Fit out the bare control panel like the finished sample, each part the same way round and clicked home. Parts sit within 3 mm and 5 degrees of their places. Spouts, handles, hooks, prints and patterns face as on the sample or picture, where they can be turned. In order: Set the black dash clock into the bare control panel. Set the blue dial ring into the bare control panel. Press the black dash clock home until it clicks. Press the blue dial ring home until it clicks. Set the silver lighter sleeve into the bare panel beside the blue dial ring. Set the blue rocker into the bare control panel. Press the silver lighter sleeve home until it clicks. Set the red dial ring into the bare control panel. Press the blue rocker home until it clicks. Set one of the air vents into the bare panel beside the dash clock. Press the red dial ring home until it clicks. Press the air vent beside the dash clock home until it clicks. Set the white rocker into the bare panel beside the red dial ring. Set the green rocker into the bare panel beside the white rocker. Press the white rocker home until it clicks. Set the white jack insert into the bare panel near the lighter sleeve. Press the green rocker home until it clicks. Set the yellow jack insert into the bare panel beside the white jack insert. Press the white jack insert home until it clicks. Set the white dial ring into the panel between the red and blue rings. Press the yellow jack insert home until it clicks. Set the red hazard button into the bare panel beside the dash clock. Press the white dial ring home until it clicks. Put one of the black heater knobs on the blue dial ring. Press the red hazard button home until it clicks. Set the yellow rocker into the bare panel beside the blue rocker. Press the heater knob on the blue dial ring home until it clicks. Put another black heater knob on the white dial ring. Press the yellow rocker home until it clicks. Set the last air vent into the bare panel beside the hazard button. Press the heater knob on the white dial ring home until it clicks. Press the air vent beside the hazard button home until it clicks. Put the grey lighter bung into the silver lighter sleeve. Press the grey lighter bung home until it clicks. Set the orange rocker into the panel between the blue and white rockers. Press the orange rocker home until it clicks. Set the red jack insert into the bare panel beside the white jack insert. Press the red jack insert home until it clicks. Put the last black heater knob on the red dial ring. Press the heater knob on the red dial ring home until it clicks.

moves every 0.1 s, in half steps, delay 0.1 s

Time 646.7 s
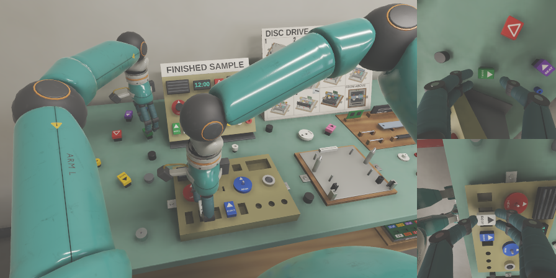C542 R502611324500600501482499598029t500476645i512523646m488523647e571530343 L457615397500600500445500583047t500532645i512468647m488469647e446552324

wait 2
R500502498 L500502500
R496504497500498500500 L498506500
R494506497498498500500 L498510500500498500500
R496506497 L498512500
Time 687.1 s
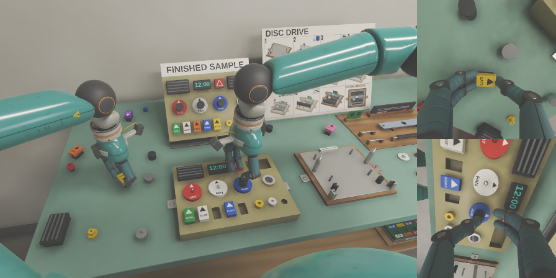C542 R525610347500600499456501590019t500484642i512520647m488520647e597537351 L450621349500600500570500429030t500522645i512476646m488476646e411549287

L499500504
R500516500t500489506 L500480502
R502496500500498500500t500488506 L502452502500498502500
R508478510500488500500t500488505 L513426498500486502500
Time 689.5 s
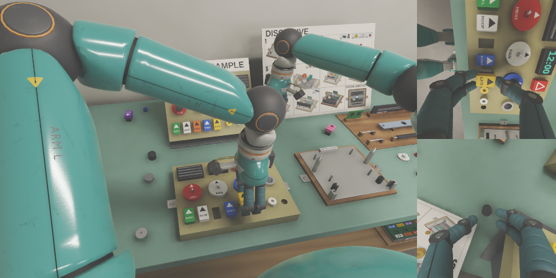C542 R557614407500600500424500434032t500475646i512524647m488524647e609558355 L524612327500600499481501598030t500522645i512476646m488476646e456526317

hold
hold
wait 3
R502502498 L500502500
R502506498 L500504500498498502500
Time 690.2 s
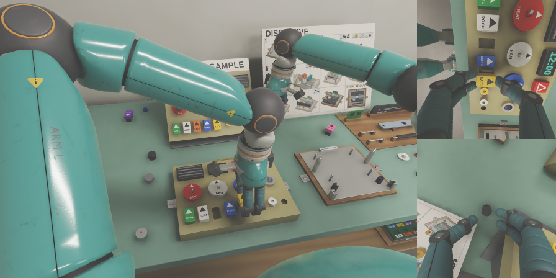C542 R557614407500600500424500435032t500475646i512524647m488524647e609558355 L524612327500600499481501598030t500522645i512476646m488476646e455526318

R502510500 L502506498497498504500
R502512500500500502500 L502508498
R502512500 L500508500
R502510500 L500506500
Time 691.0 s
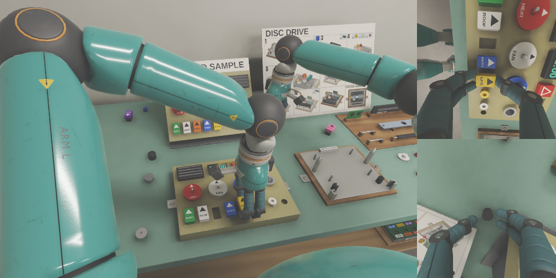C542 R558618407500600500424500435032t500475646i512524647m488524647e611560355 L524615327498600498480501598030t500522645i512476646m488476646e457527319

R500512500 L500508500
R500512500t500505500i500494500m500494500 L500508500t500495499i500505499m500504500
R500512500 Lt500499500i500501500m500501500
R500512500t500505500m500494500 L500504500t500501500i500499500m500499500
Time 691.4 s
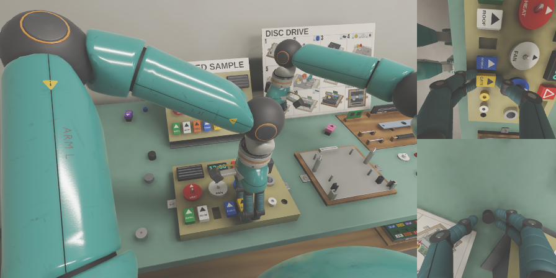C542 R558621407500600500424500435027t500477646i512521647m488522647e611561355 L524616327498600498480502598030t500523646i512476647m488475646e457528319

R500508500t500505500i500494500m500494500 Lt500503500i500497500m500497500
Rt500505500i500494500m500494500 Li500497500m500497500
Rt500505500i500494500m500494500
Rt500500499i500497500m500499500 Lt500502500i500499500m500500499
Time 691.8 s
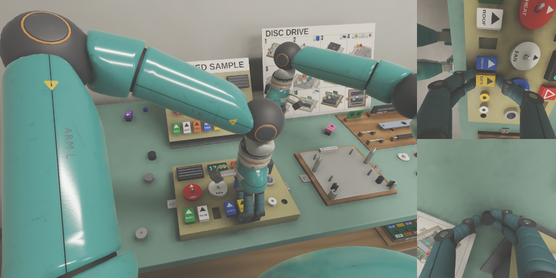C542 R558622407500600500424500435016t500482646i512515647m488516648e611562355 L524617327498600498480501598035t500525646i512473647m488473646e457528320

Rt500504498i500497498m500496498 Lt500502500m500502500
Rt500508497i500495498m500493497 L500492500i500501500m500502500
Rt500512496i500493497m500491496 L500482500
Rm500492497 L501480494t500502500
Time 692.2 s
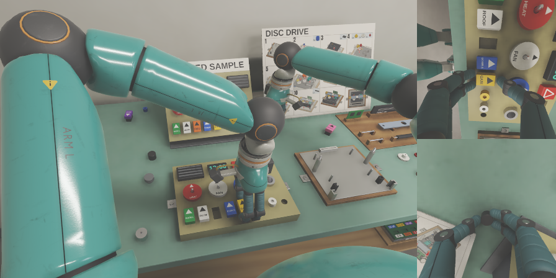C542 R558622407500600500424500435014t500483645i512514647m488515647e611562355 L524615327498600498480501598037t500527646i512473647m488474646e457528319

L503482484m500499500e502482490
L505488470502500500500
Rm500491497 L507496461502500498500
L506508467
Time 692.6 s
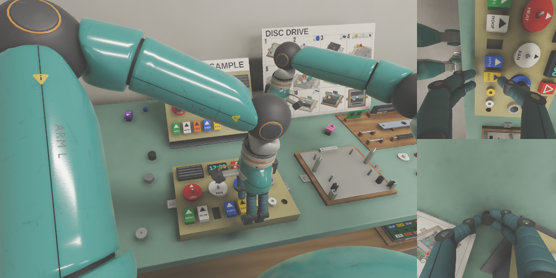C542 R558622407500600500424500435014t500484645i512514647m488515647e611562355 L525612323498600499480500598038t500528646i512473647m488473646e457525317

L501520484500500498500
L499526496
L498532498
L498532498
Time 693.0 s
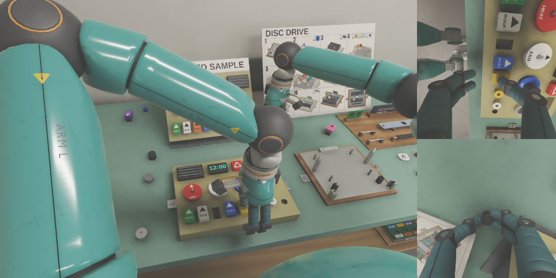C542 R558622407500600500424500435014t500484645i512514647m488515647e611562355 L526614320500600502480498598037t500527644i512473647m488473646e458524317

hold
hold
Lt500502503
Lt500503503
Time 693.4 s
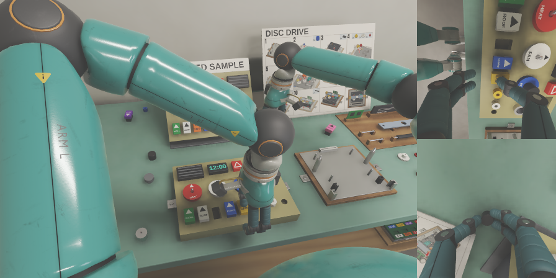C542 R558622407500600500424500435014t500484645i512514647m488515647e611562355 L526615320499600504480496598036t500527643i512473647m488473646e459524317

R500500502 Lt500503504
Lt500504504
R498480500 L498514498494500501500
R498452498 L498498500498500500500t500505504
R487428483 L486480501498506500500
R469422458 L465462502496516499500t500503501
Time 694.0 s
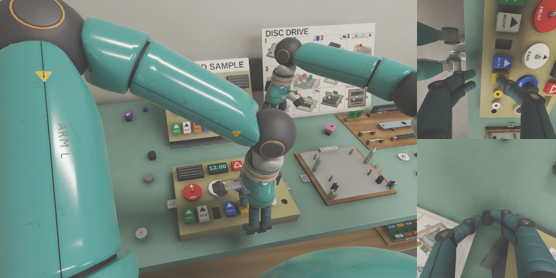C542 R558618407500600500424500435014t500484645i512514647m488515647e611560355 L525614320499600505480495598038t500528647i512473647m488473646e459523317

R450440430e501462494 L429464497494532501500t500506498i500492500m500492500e418500458
R437470409500500500500e499474496 L395482497494546501500t500505498e388518445
R431490400e490486498 L376494498496554501500t500504498e374534432
R427498397e479490502 L371500503496558501500e379540419
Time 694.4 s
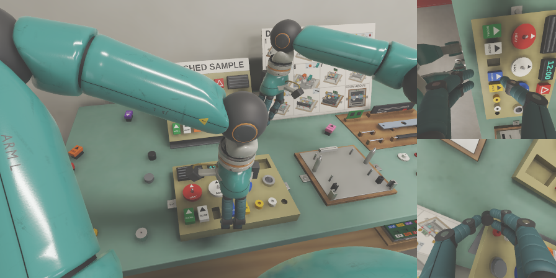C542 R548605393499600500424500435014t500484645i512514647m488515647e611553354 L512608320500600502501498600049t500534646i512468647m488468646e442524309

R427500397e469492502 L371500503498560502500e391544407
R428500395e461492503 L369500504500560502500e400546394
R427500397e453492503 L368500498500560502500e417546387
R429502397e443492502 L368500490500560502500e431548379
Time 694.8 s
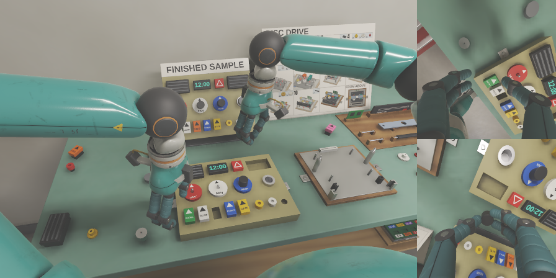C542 R532605371499600501424500435014t500484645i512514647m488515647e605551355 L484608320500600501543499590053t500536646i512466647m488466646e418534288

R431500400e437492499 L370500486500560502500e445544378
R433502402e429494497 L371500484500560502500
R444510420e442496495 L372500487500560502500
R460518444 L372500491502560502500
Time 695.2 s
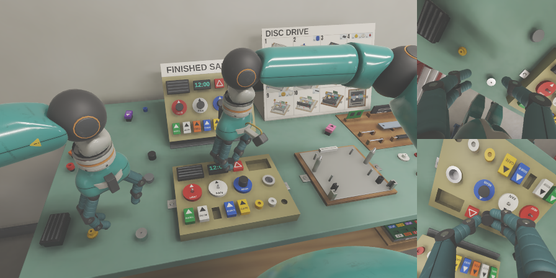C542 R517605349499600500424500435014t500484645i512514647m488515647e591549355 L456608317500600500577500563053t500536646i512466647m488466646e405543262

R480518468 L375506493502560502500
R492506488 L383510495502556502500
L411526496500542502500
L445540498500526502500
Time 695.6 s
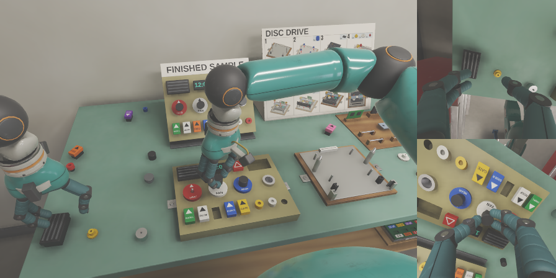C542 R511608341499600500424500435014t500484645i512514647m488515647e585549354 L429609315501600501597499526053t500536646i512466647m488466646e404550245

L476534500500514502500
L494516501
R500500500
L502500500
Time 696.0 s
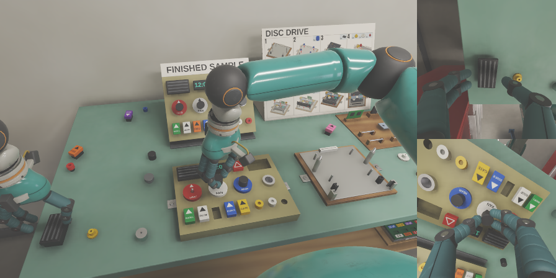C542 R511608341499600500424499435014t500484645i512514647m488515647e585550354 L421615315500600500599500514053t500536646i512466647m488466646e404551243

hold
hold
L500502500
R502506498500498502500 L500506500
R502510498 L500508500
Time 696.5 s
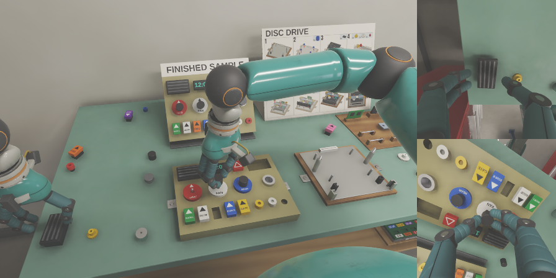C542 R511608341499600500424499434014t500484645i512514647m488515647e585550354 L422615315500600500599500514053t500536646i512466647m488466646e404551243

R502510498 L502510502
R500510500 L502512502
R500508500 L500512500
R500508500 L500512500
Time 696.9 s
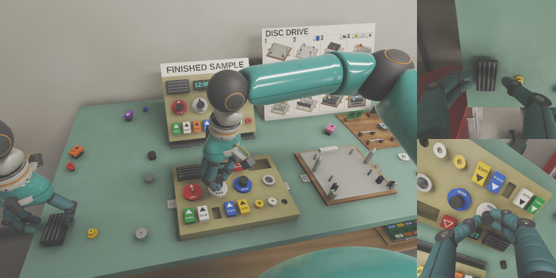C542 R512610341498600500425499434014t500484645i512514647m488515647e586551354 L422617315500600500599500514053t500536646i512466647m488466646e404551243

R500508500 L500512500
R500508500t500508497i500494498m500493497 L500512500t500497500i500503500m500502500
Rt500503499i500497499m500497499 L500512500t500495500i500505500m500505500
R500504500t500499500i500501500m500501500 L500512500t500495500i500505500
